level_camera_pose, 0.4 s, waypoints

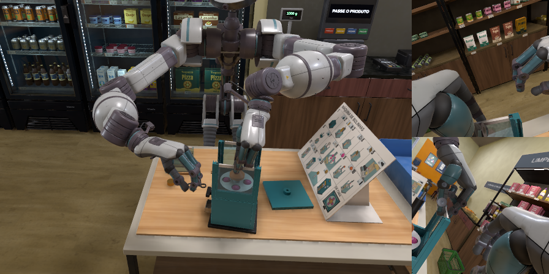R -39 526 652, 48 83 -29, 71 -56 -44, 20, tips 22 38 153, 34 78 154, 9 79 154. L 100 505 707, -25 97 -4, -5 3 100, 0, tips 21 -47 153, 25 -67 155, 9 -56 78. Base. Camera 764, 1 50 87, 100 -1 0
R490631413548583471571444456020t500500500i500500500m500500500 L525626427475597496495503600000t500500500i500500500m500500500 B500500500

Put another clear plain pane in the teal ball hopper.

L525626427475597496495503600003t500506500i499493500m500499503
